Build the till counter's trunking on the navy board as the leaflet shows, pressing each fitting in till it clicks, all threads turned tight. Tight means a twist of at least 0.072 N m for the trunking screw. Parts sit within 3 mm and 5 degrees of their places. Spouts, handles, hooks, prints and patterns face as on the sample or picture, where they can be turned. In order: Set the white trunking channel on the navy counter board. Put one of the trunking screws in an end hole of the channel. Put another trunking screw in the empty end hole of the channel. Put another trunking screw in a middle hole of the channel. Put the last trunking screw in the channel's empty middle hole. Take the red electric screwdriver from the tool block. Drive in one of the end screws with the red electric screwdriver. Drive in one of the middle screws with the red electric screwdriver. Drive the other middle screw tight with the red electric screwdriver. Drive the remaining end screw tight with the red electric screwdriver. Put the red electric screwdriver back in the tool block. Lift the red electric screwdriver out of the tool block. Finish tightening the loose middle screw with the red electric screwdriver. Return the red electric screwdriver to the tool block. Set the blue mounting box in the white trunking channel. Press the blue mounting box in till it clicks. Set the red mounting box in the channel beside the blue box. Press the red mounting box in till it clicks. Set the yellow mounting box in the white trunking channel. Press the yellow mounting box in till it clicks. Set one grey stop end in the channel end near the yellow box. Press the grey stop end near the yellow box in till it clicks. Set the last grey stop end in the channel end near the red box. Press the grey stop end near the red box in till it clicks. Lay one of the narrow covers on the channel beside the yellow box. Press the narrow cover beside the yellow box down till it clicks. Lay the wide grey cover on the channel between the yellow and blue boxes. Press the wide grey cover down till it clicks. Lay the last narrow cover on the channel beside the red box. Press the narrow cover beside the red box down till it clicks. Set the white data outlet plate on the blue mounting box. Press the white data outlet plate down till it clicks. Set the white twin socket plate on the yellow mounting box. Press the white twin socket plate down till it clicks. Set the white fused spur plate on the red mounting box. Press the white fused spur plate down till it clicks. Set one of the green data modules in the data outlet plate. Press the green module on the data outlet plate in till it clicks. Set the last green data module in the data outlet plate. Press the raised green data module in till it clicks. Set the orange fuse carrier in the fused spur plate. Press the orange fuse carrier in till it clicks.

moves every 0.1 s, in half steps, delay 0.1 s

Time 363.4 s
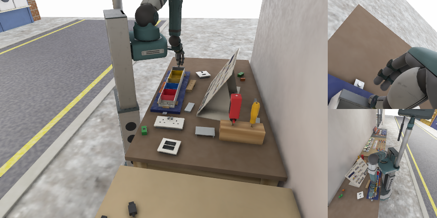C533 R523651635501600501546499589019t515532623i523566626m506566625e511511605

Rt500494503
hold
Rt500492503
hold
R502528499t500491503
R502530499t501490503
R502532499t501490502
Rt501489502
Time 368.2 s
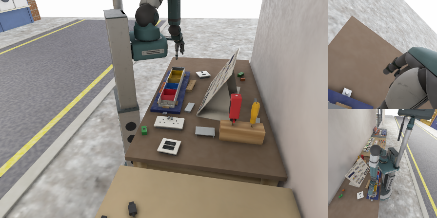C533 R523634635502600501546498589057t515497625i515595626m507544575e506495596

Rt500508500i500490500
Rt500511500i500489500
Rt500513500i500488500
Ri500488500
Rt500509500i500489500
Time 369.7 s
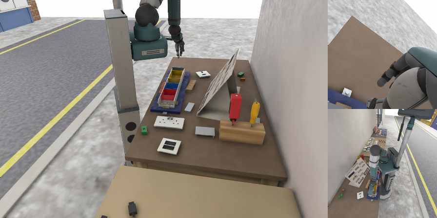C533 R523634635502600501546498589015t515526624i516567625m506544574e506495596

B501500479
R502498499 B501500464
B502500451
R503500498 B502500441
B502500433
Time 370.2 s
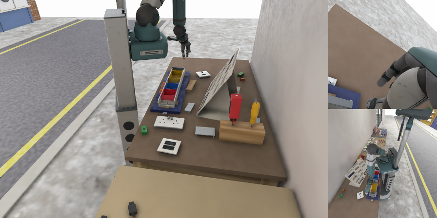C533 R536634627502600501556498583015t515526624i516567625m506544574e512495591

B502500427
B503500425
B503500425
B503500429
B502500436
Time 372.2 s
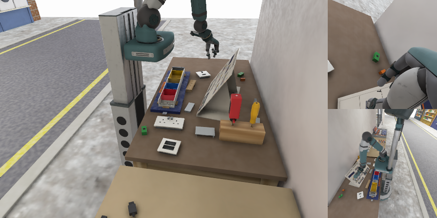C533 R571615586502600500586498550015t515526624i516567625m506544574e521480554

R503412495500502500500
R509416486499504502500
R523430469498512504500
R539448450499518506500
R549472437499522506500
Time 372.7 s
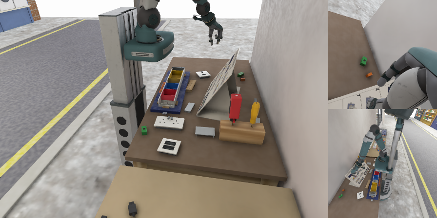C533 R574596581501600500589500545015t515526624i516567625m506544574e507471544

R555490429499524506500
R557500425499524506500
R557500421499524506500
R553500419499524506500
R550500417500524504500
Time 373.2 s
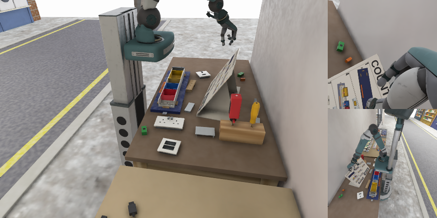C533 R588594563494600500597506524015t515526624i516567625m506544574e509471539

R544500415500524504500
R539500412500524504500
R533500410500524504500
R527502409499524506500
R525500408499522506500
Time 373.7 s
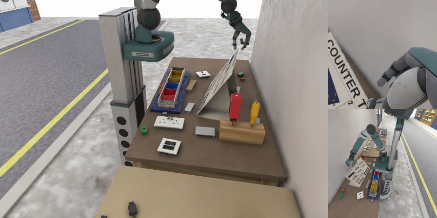C533 R598594541489599502599511502015t515526624i516567625m506544574e515473533

R526500406500522504500
R524502407500522504500
R523506409502522505500
R524522416502520505500
R526540426501516503500
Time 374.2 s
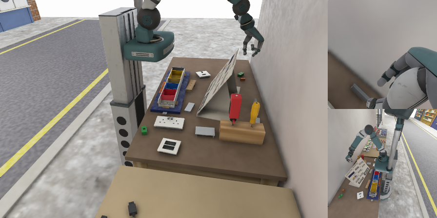C533 R605595518484599507597517481015t515526624i516567625m506544574e521476525

R526562448499510502500
R523576471
R520584485500502500500
R519586491
R518588495
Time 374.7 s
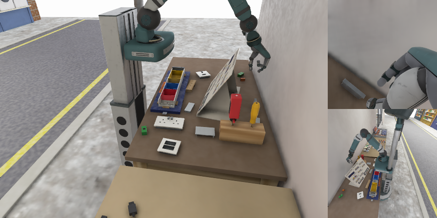C533 R611614509483598508595519475015t515526624i516567625m506544574e535487519

R520586496
R519586498
R519586498
R517578497
R515568496
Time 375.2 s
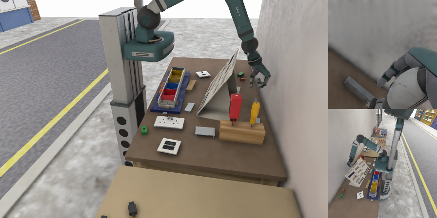C533 R616637508483598508595519475015t515526624i516567625m506544574e549504516

R510554498
R507536499
R504518500
hold
hold
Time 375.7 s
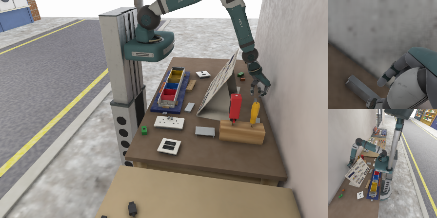C533 R619648508483598508595518475015t515526624i516567625m506544574e555515515

hold
R503512499
R507526499
R509534500
R509534500501500498500
R504536500
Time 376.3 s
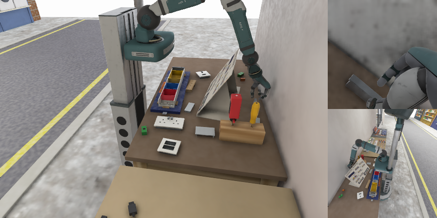C533 R620653508483598508595518475015t515526624i516567625m506544574e557521515

R504534500
R503530499
R500524500
R500514500
hold
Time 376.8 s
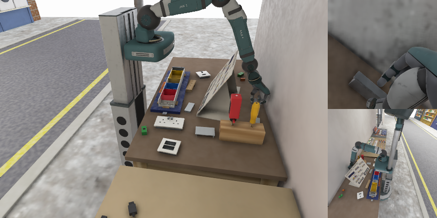C533 R621661508484598508595518475015t515526624i516567625m506544574e559527515

hold
hold
Rt500504500i500497500
hold
Rt500504500
Rt500504500i500497500
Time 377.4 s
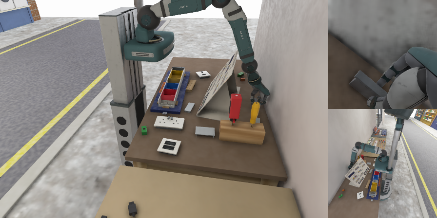C533 R621661508484598508595518475010t515529624i516565625m506544574e559527515

Ri500497500
Rt500503500i500497500
Rt500503500i500497500
Rt500503500i500497500
Rt500503500i500496500
Rt500501500i500499500
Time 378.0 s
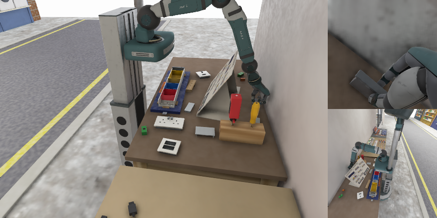C533 R621661508484598508595518475003t516534624i516560625m506544574e559527515

Rt500504498i500496498m500500498
Rt500505498i501495498m500500497
Rt500507498i501494498m500500497
Rt500506499m500500497
Rm500500497
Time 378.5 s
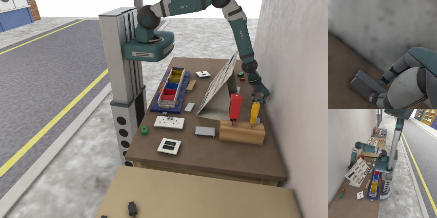C533 R621661508484598508595518475002t515535624i516560625m507544571e559527515

Rm500500497
Rm500500497
R500490500
R498474499m500500497
R498460499
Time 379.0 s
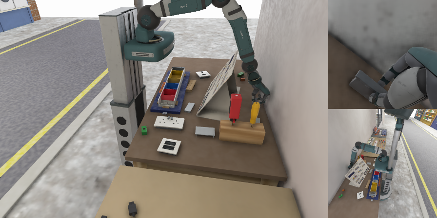C533 R621660508484598508595518475002t515535624i516560625m507544567e559527515

R498452499
R500460500
R500480500
hold
hold
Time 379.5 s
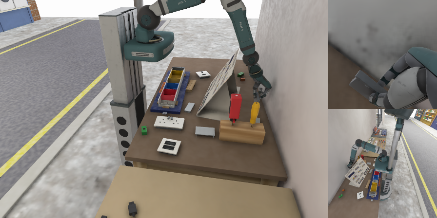C533 R621651508484598508595518475002t515535624i516560625m507544565e556519515

R495476502
R490448502
R485420504
R483404503
R483396503
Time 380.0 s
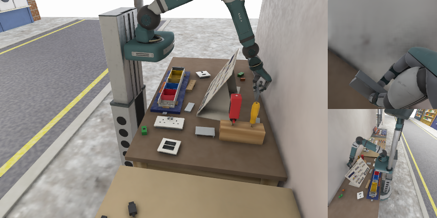C533 R618636508484598508595517475002t515535624i516560625m507544565e550506516

R480394504
R476396504
R471398504
R468398503502502501500
R464402496502504501500
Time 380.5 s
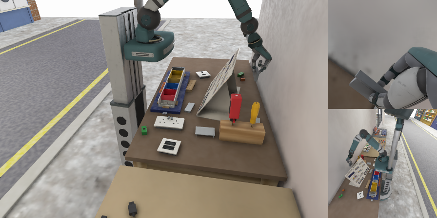C533 R612611509485598508595517475002t515535624i516560625m507544565e537489519

R453418473500508500500
R445438448499512502500
R442464426501518503500
R441486413500524500500
R442498407500526500500
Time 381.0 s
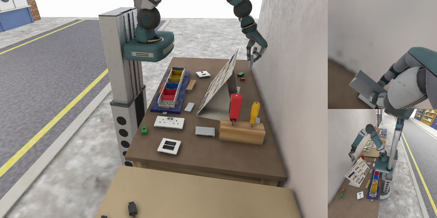C533 R598594498486598511592517464002t515535624i516560625m507544565e519476518

R441500404500526500500
R440500401500526500500
R439502403500526500500
R439502403498526499500
R437500404498526499500
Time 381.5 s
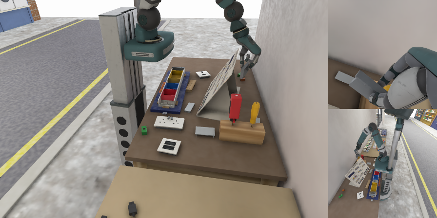C533 R583594474489598514580517442002t515535624i516560625m507544565e511474511

R428500409500526500500
R420500416500526500500
R413500426498526499500
R404500435498526499500
R402500441500526500500
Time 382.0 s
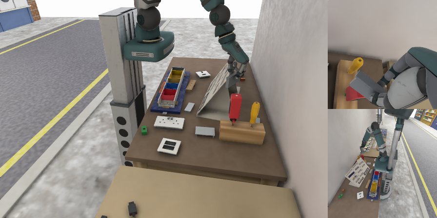C533 R561594451494599516562516423002t515535624i516560625m507544565e502472505

R401500443500528500500
R398500444500528500500
R397500443498528499500
R397502447498528499500
R396500449500528500500
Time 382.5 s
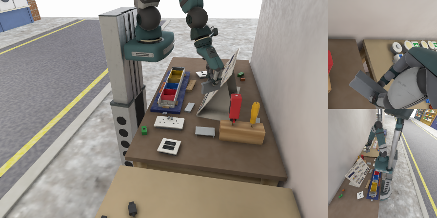C533 R538594439499599516542515411002t515535624i516560625m507544565e495471504

R392500458499528502500t502506499
R389500468497530501500
R385500481498530499500
R384500492499530502500
R384500497499530502500
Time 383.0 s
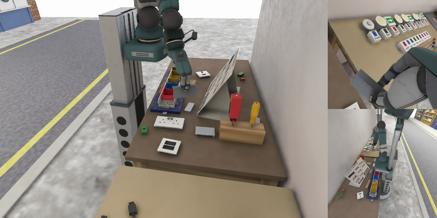C533 R511594431504599515516515402002t516536625i516560625m507544565e486469504

R385502501499530502500
R382502502499532502500
R385504501499532502500
R391522502499530502500
R402546501499526502500t500505498
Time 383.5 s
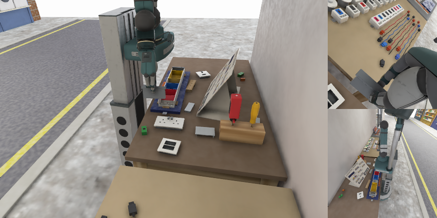C533 R482595432508599513488514402002t516536625i516560625m507544565e479468507

R434576500499518502500
R463596498
R483600499499502502500
R494592499
R497576501
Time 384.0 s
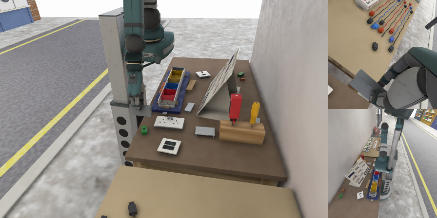C533 R471616432509599512477514404002t516535624i516560625m507544565e473477487

R499556502
R499530502
R499510502
hold
hold
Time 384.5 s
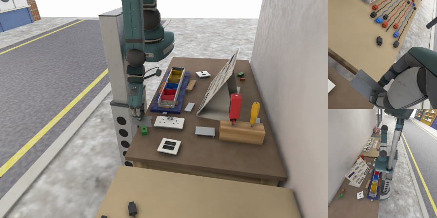C533 R471627432509599512478513403002t516536624i516560625m507544565e471485475

hold
hold
B498500500
B490500500
B480500500
B469500500
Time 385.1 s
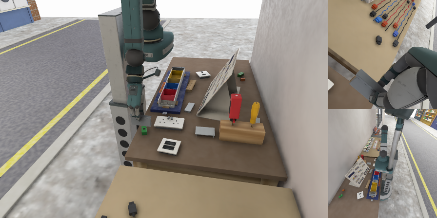C533 R469627433509599512478513403002t516536624i516560625m507544565e470485475

B459500500
B450500500
B444500500
B438500500
B434500500
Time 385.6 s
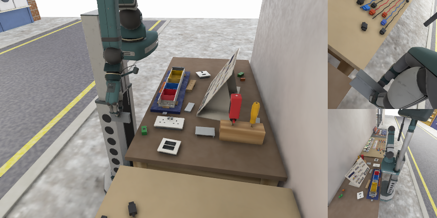C533 R441627441509599512477513404002t516536624i516560625m507544565e441485484

B432500500
B433500500
Rt499506498 B434500500
B437500500
B442500500
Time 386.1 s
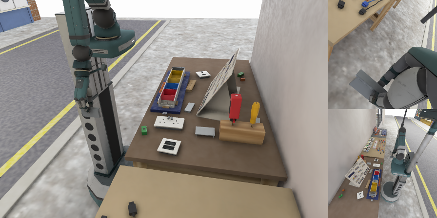C533 R409627451509599512477513404002t515536624i516560625m507544565e413485493

B448500500
B457500500
B466500500
B476500500
B487500500
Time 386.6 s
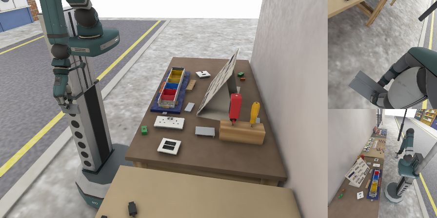C533 R386626458509599512477513404001t515536624i516560625m507544565e389485501

B496500501
B500500507
B501500517
B500500529
B500500539
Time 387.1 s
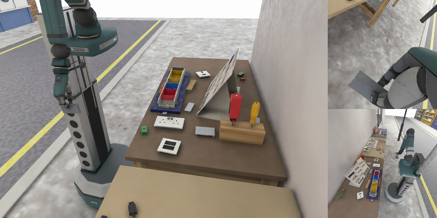C533 R390627459509599512482513403001t515536624i516560625m507544565e388485502

B500500547
R503500499 B500500555
B500500562
B500500568
B500500573
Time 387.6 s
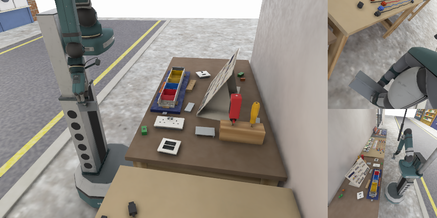C533 R411627464506599514503513401001t515536624i516560625m507544565e401485506

Rt502505499 B500500578
R501500501 B500500580
B500500581
B500500581
B500500580
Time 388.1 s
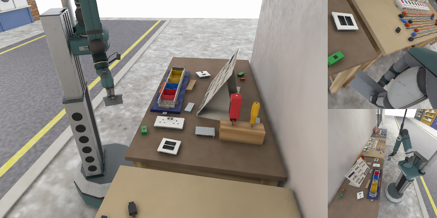C533 R436627476502599515529513405002t516536624i516560625m507544565e413485513

B500500578
B500500574
B500500569
B500500563
B500500555
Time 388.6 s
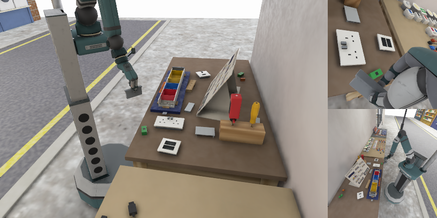C533 R457627495498599515554513417002t516536624i516560625m507544565e426485524

B500500547
B500500539
R500498498 B500500530
B500500519
B500500509
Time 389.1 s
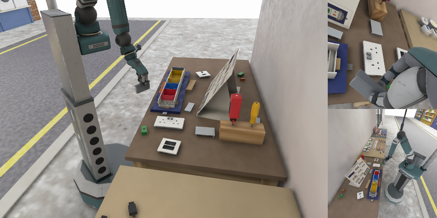C533 R466626508496599514566513426002t516536624i516560625m507544565e431485533

B503500502
Rt500506498 B512500500
B524500499
R505502503 B536500500
B546500500
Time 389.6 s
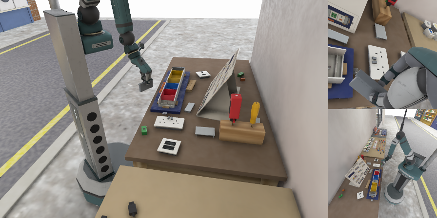C533 R472626513496599514567513427001t516536624i516560625m507544565e435485537

B554500500
B560500500
B564500501
B566500501
B567500501
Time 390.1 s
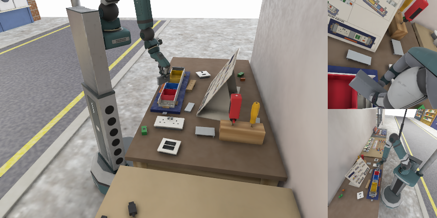C533 R497627532496599514567513427001t516536624i516560625m507544565e459485555

B564500501
B559500501
B553500500
B545500500
B536500500
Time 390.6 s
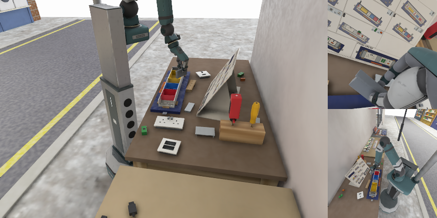C533 R522627552495599514567513427001t516536624i516560625m507544565e485485575

B525500500
B514500500
hold
hold
hold
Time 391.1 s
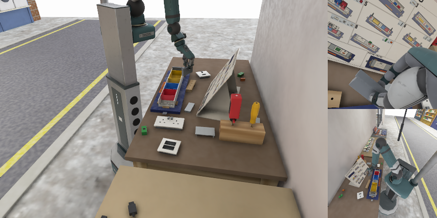C533 R529627558495599514567513427001t516536624i516560625m507544565e494485583

hold
hold
B501500498
B503500491
B507500480
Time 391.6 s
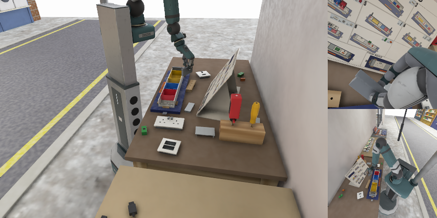C533 R529627557496599514567513427001t516536624i516560625m507544565e494485583

R500500500 B511500469
B515499460
B518499451
B521499444
B524499437
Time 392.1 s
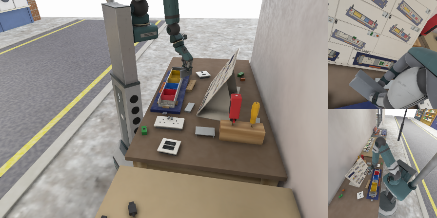C533 R527626550498599515556513418001t516536624i516560625m507544565e495485580

B526498430
R499500498 B528498425
R499500498 B529498423
B530498421
B530498419
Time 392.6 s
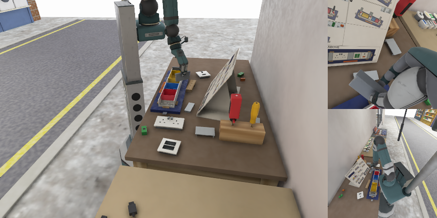C533 R520626536502599515531513406001t516536624i516560625m507544565e498485574

B530498420
B529498422
B528498425
B527498429
B525498435
